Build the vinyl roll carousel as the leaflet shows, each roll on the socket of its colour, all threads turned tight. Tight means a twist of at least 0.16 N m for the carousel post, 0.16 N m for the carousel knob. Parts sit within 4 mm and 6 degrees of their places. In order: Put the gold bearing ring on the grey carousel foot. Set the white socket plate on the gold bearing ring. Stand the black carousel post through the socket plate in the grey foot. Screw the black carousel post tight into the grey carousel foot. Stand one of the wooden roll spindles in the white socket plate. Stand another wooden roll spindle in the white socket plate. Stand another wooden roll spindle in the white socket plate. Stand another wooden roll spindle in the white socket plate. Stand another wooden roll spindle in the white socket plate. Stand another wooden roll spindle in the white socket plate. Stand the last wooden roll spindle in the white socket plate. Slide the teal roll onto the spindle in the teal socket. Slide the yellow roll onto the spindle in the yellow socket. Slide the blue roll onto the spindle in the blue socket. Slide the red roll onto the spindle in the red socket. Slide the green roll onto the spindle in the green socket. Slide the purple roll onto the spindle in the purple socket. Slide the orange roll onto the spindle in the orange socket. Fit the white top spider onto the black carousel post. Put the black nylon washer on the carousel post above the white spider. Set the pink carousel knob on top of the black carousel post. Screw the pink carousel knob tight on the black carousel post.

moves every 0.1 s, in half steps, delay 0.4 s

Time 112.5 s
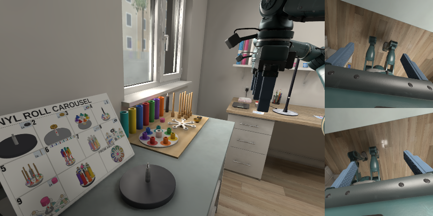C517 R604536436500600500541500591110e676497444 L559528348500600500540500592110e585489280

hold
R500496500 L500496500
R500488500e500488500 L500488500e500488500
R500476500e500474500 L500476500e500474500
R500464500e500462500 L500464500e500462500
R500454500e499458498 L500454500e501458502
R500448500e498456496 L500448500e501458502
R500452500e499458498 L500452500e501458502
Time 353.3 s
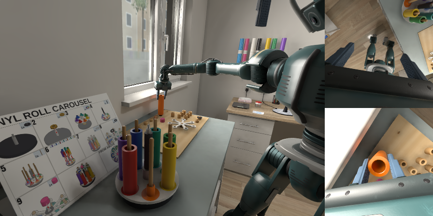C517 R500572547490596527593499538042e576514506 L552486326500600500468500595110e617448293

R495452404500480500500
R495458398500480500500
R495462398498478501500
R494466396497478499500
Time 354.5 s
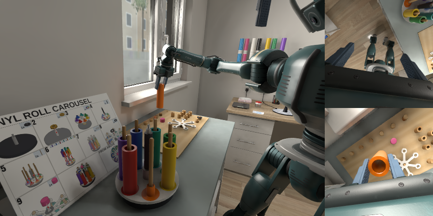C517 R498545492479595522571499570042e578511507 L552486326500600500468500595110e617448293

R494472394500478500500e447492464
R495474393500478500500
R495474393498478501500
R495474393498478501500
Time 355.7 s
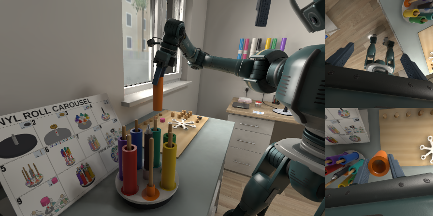C517 R495527423471595510528498596042e546504481 L552486326500600500468500595110e617448293

R495474393498478501500
R495474393498478501500
R497478393500478500500
R497482391501476502500
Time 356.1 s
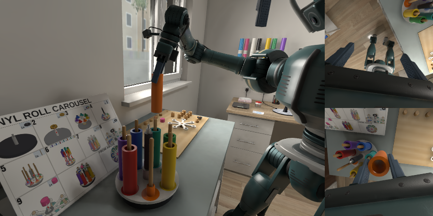C517 R494521397470595505510498599042e537494461 L552486326500600500468500595110e617448293

R497488391499476503500
R495494393498478501500
R497506403500480500500
R498518418500482500500
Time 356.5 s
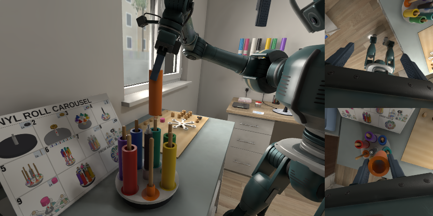C517 R493517377470595501495498600042e534491446 L552486326500600500468500595110e617448293

R499528449498488501500
R498530477
R500520494
hold
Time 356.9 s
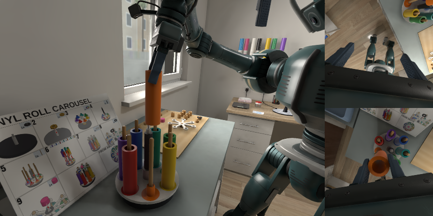C517 R493518353471595495478498597042e535490422 L552486326500600500468500595110e617448293

hold
hold
R499514503
R499530503
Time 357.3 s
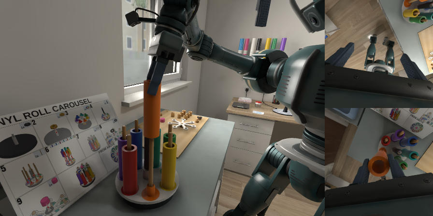C517 R493522350470595494476499597042e535492421 L552486326500600500468500595110e617448293

R499542503
R500552500
R500570500
R500588500
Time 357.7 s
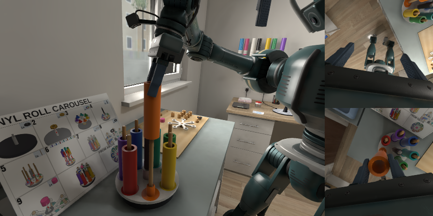C517 R493524350470595494476499597042e535492421 L552486326500600500468500595110e617448293

R500598500
R500598500
R500590500
R502578499
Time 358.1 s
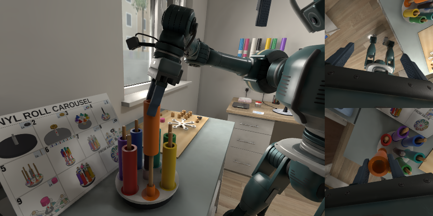C517 R492537350470595494476499597042e533498423 L552486326500600500468500595110e617448293

R502564499
R501552502
R500540500
R500532500
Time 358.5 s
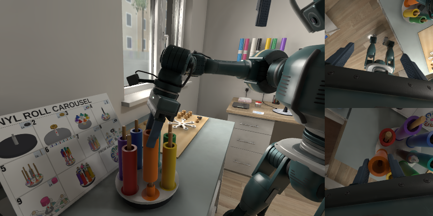C517 R492559350470595494476499597042e531510426 L552486326500600500468500595110e617448293

R500518500
R500506500
hold
hold
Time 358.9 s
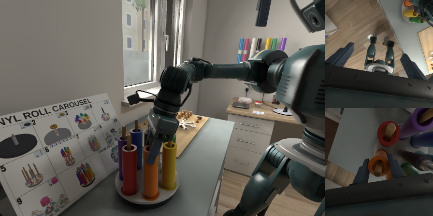C517 R492568350470595494476499597042e531514426 L552486326500600500468500595110e617448293

R500502500500500500510
hold
hold
hold
hold
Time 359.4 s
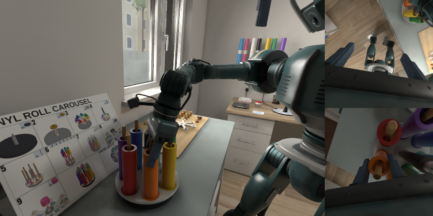C517 R492569350471595494476499597042e531515426 L552486326500600500468500595110e617448293

hold
R500486500
R501468502
R502444506
R504428511502504499500
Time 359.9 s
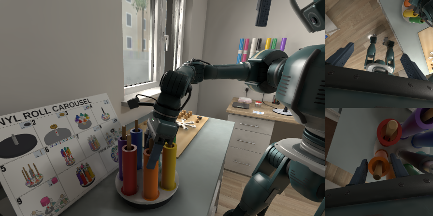C517 R492570350471595494476499597052e531515426 L552486326500600500468500595110e617448293

R508416529501510497500
R514420550501516496500
R520438574501524496500
R524460591501530496500
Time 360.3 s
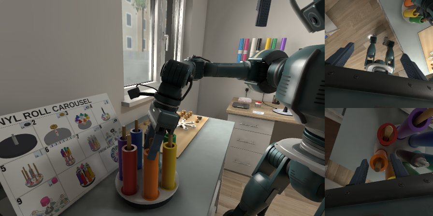C517 R493561351470595494476499597052e531512426 L552486326500600500468500595110e617448293

R526486601500532494500
R525502604500534494476
R525518604502534493500
R523526604502534493500
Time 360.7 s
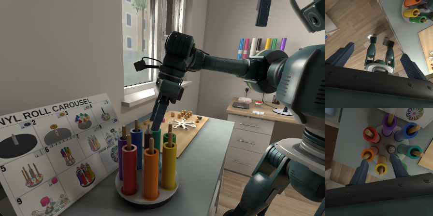C517 R496546363472596498490499599052e531504434 L552486326500600500468500595110e617448293

R522532601499532492500
R523536598497532492500
R523540600498532494500
R523538598500532494500
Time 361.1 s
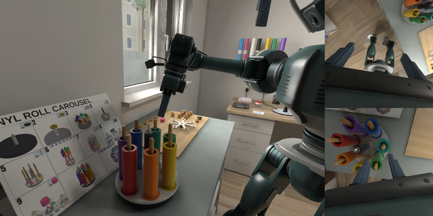C517 R501547385476597504515499599037e533505453 L552486326500600500468500595110e617448293

R523538598500532494500
R522538596498532494500
R524538596496532495500
R526538595496532495500
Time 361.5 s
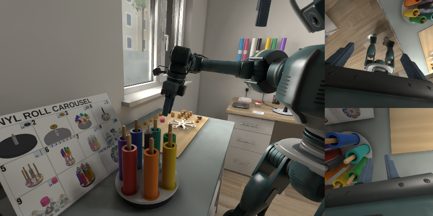C517 R507556410483598508541500591028e542510476 L552486326500600500468500595110e617448293

R526538597498532494500
R528536594498530494500
R530536594496530495500
R531538593494532496500
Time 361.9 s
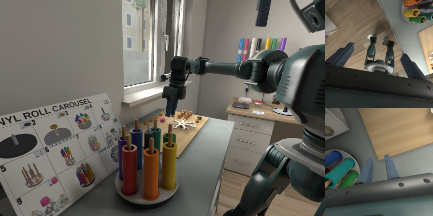C517 R511563428488599509559500581028e551513488 L552486326500600500468500595110e617448293

R533540590495532498500
R535540591497532497500
R538542588497530497500
R540544588495530498500
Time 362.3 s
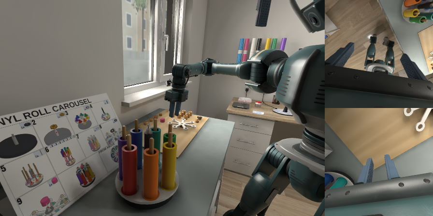C517 R518572451494600507578500563028e571514503 L552486326500600500468500595110e617448293

R543546582495530498500
R543548578495530498500e563492515
R540552569495526498500
R533550556497520499500
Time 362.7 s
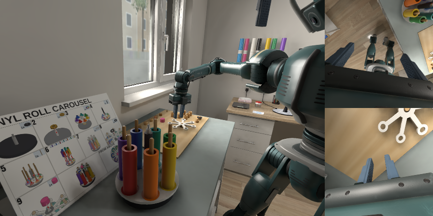C517 R525581467497600505589500546028e584512509 L552486326500600500468500595110e617448293

R524542536499514498500
R512532517
R505518507500502500500
hold
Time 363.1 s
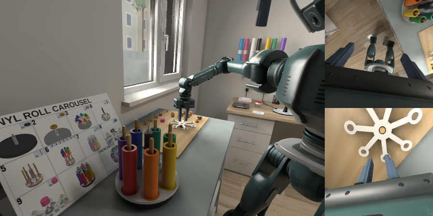C517 R534592483500600501596500527028e597510512 L552486326500600500468500595110e617448293

hold
hold
hold
R497510499498502501500
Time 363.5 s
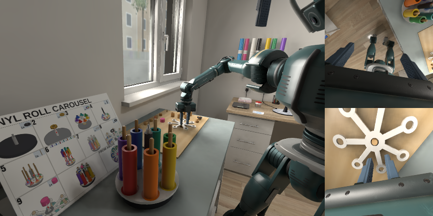C517 R536597487500600501598500522028e599509512 L552486326500600500468500595110e617448293

R497518499
R497522499
R500518500
R500510500
hold
R500500500
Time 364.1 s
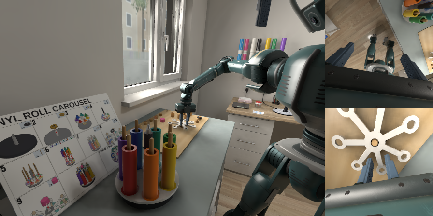C517 R536599487500600500598500521028e598510512 L552486326500600500468500595110e617448293

R500500500500500500472
hold
hold
hold
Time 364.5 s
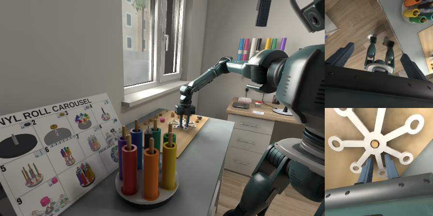C517 R536602487500600500598500521028e597510512 L552486326500600500468500595110e617448293

hold
hold
hold
hold
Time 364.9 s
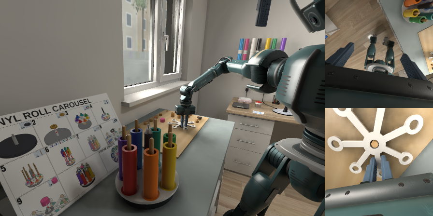C517 R536602487500600500598500521011e597510512 L552486326500600500468500595110e617448293

R500492500
R500484500
R500476500
R499466496
R488446483500492500500
R477430466500482500500
R466428446500472500500
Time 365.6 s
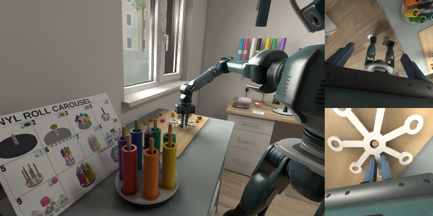C517 R536599487500600500598500521011e598509512 L552486326500600500468500595110e617448293

R457434433500466500500
R453442423500464500500
R454448421500462500500
R458454419502462499500
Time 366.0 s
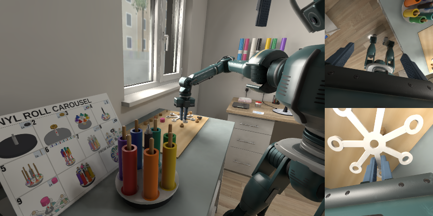C517 R533587482500600500596500530011e599509512 L552486326500600500468500595110e617448293

R458456419500462500500
R460460419500462500500
R464462417500462500500e425502463
R465462415500462500500e426496459
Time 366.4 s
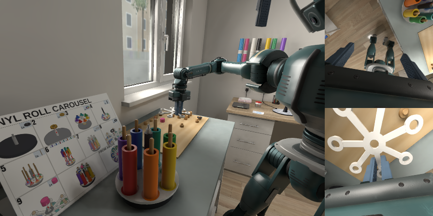C517 R522574463500600501582500558011e582512508 L552486326500600500468500595110e617448293

R467462414500462500500e428494454
R469464415500460500500e430496449
R471464415500462500500e433494445
R472464412499462503500e440490439
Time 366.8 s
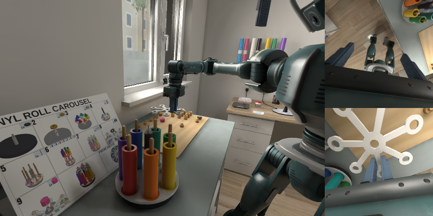C517 R515566448500600501565499576011e570513503 L552486326500600500468500595110e617447293

R474464411499462503500e443484436
R477464413500462500500
R479464414500462500500
R481466411500462500500
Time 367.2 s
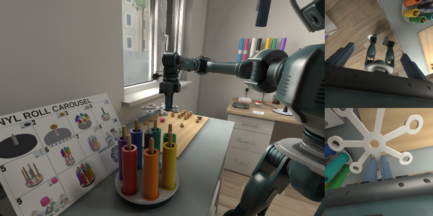C517 R508557427499600501537499593011e551512488 L552486326500600500468500595110e617447293

R483468412500462500500
R486470409498462501500
R489474410499462503500
R491478410501462502500
